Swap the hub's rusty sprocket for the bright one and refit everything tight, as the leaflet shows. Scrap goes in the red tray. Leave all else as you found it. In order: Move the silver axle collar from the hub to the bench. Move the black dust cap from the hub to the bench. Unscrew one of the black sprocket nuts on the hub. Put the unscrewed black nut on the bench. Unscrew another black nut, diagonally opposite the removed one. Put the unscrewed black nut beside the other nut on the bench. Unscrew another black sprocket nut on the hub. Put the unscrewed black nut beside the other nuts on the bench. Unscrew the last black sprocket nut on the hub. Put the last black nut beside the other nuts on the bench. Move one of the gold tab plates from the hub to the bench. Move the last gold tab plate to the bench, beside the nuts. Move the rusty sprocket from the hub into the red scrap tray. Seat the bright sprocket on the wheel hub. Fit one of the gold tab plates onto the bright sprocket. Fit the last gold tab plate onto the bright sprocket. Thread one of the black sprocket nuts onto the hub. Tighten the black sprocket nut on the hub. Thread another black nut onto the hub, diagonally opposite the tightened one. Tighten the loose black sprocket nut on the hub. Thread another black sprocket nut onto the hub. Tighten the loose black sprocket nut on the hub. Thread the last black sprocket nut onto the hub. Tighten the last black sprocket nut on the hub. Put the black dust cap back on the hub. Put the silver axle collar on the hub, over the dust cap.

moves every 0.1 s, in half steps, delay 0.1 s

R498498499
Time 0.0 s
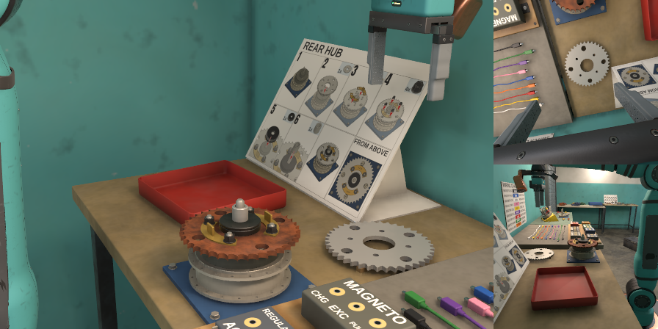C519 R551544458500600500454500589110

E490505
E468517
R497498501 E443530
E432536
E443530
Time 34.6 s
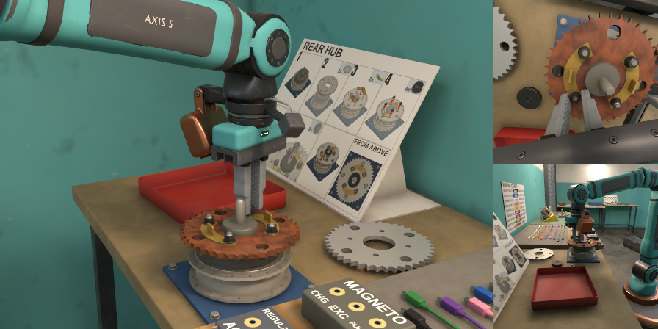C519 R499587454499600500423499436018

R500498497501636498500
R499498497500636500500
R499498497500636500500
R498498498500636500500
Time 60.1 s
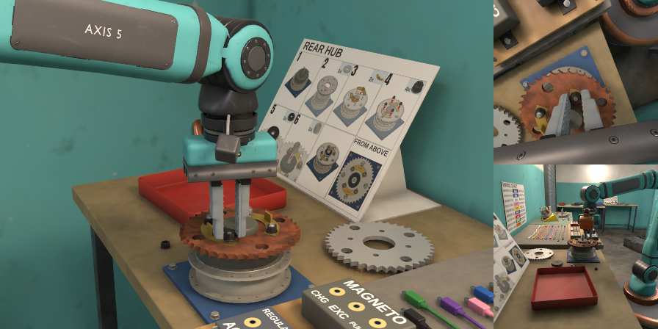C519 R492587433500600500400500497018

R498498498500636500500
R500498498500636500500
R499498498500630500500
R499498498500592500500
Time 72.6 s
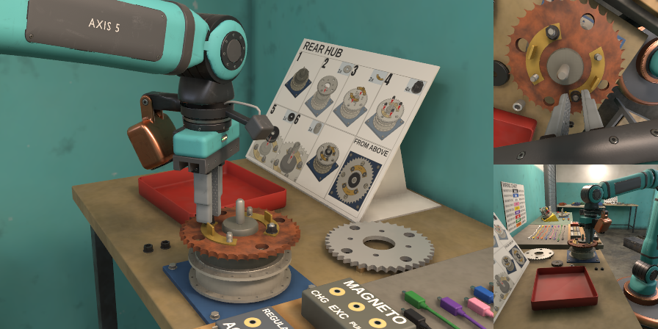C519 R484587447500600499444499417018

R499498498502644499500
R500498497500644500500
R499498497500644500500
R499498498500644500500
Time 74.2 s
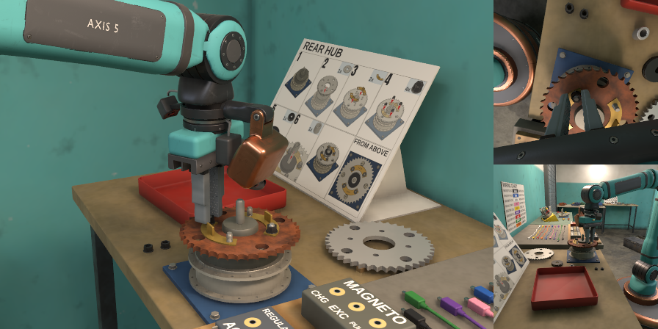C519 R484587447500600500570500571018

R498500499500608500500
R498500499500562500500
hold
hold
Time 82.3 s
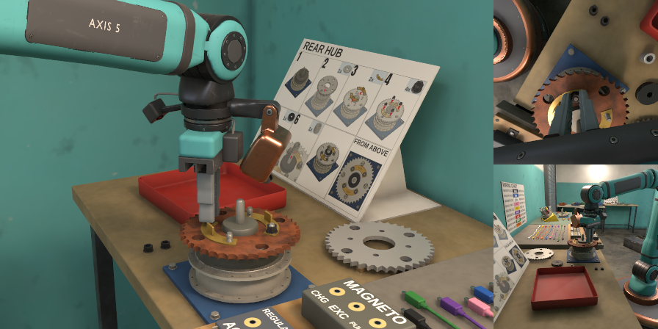C519 R484587447500600500503500600012

R498498498500356500500
R498498499502356501500
R498498499502356501500
R498498499502356501500
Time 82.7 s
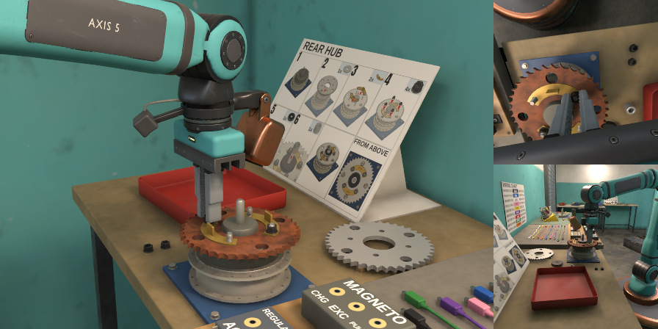C519 R484587447500600500428500570012

R499498498500356500500
R499498498500356500500
R500498498500356500500
R498496498500356500500
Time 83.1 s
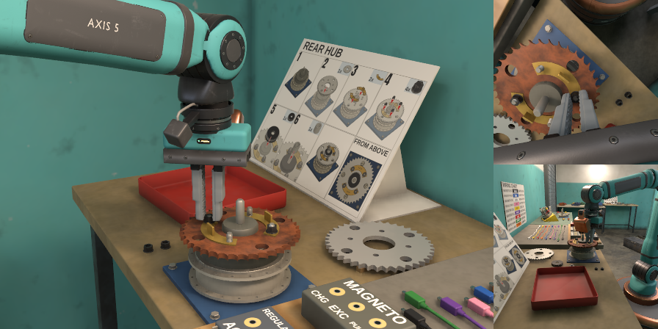C519 R484587447500600500400500494012

R498496500500356502500
R498496499499356502500
R498496499499356502500
R499498499500356500500
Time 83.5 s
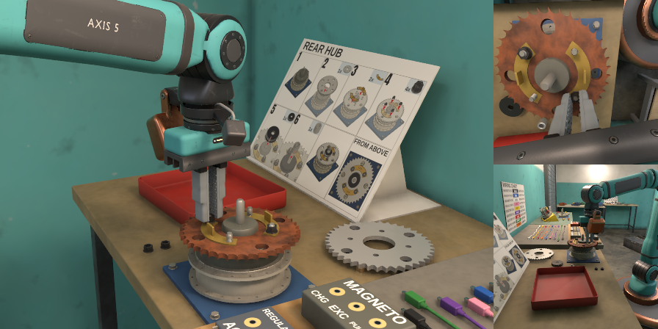C519 R484587447500600500437500422012

R499498498500354500500
R499496498500354500500
R500496500500356500500
R500496500500360500500
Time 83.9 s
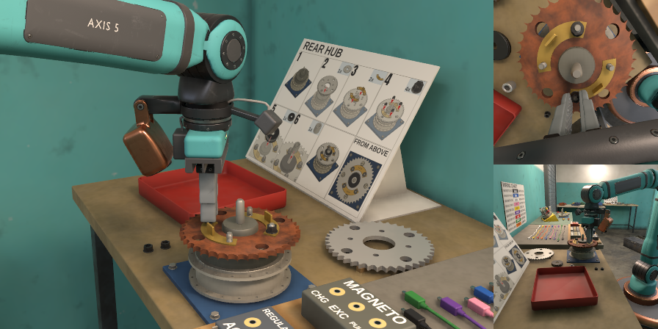C519 R484587447500600500515500401012

R500498500500394500500
R500498500500438500500
hold
hold
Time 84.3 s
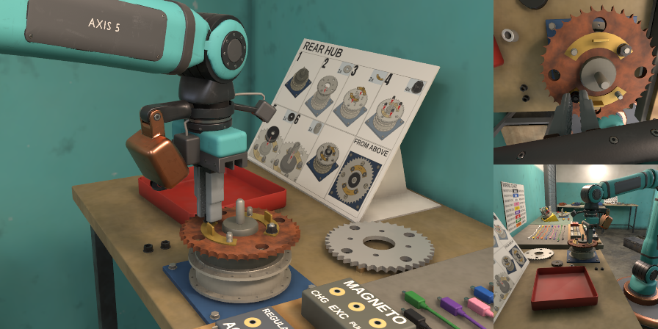C519 R484587447500600500566500425012

hold
hold
R499498499500500500500
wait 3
R499498499501544499510
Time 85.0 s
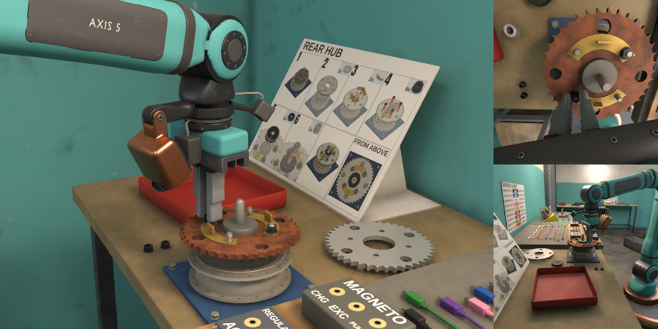C519 R484587447500600500567500426012

R500498500501588499506
R498498499500624500500
R498498499500634500500
R499498497500636500500
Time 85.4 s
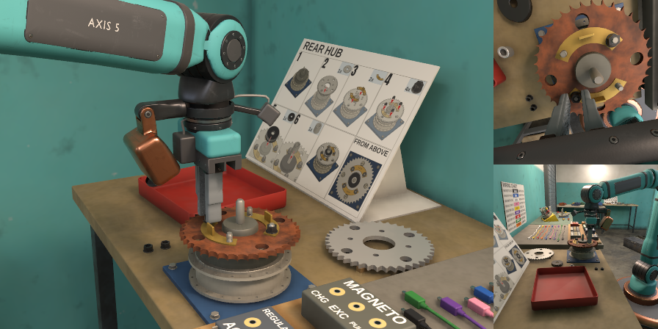C519 R485587447500600500535500406018

R500498498500636500500
R500498498500636500500
R500498498500636500500
R497498499502636499500
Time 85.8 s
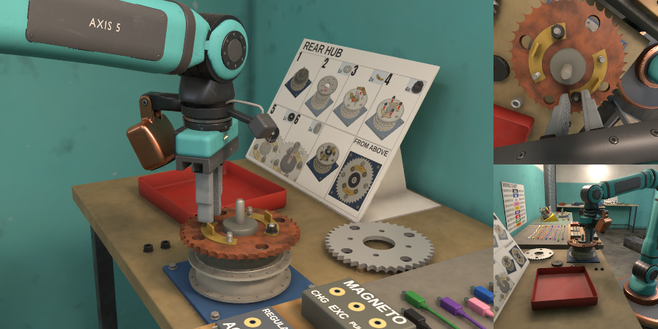C519 R485587447500600500450499413018

R499498498502636499500
R499498499501636499500
R499498497500636500500
R499498497500636500500
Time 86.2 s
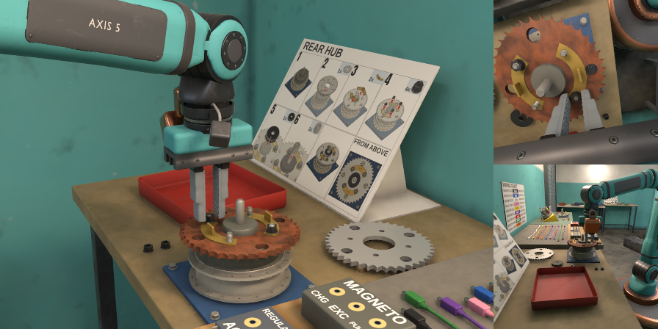C519 R485587447500600500403500474018

R498498498500636500500
R498498498500636498500
R498498499500630498500
R497498499500592500500
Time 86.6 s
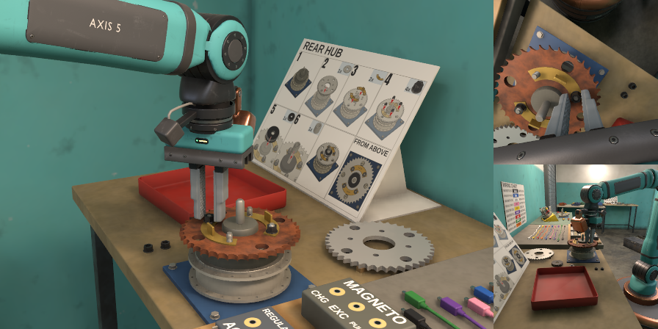C519 R485587447500600500413500550018

R499498498500550500500
hold
hold
hold
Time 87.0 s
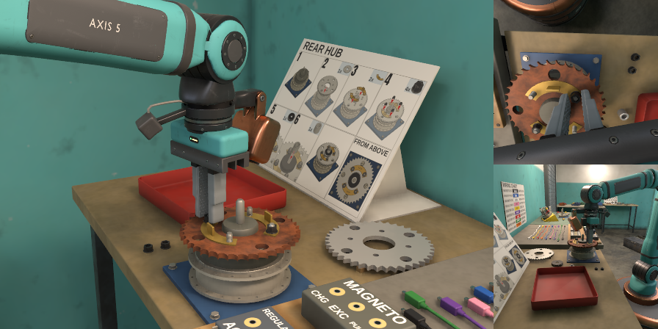C519 R485587447500600500433500574018

hold
R499498499500456500482
R499498499500414500500
R499498499500378500500
R499498498500366500500
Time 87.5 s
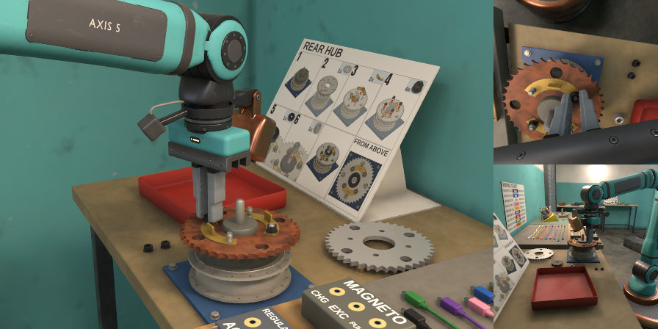C519 R485587447500600500415500553012

R499498498500364500500
R499498498500364500500
R500498498502364500500
R500498498502364502500
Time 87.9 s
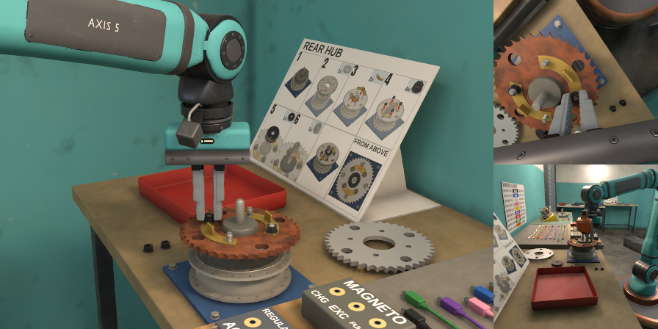C519 R484587447500600500402500478012

R501498498500364500500
R500498500500364500500
R500498500500364500500
R500496500500364500500
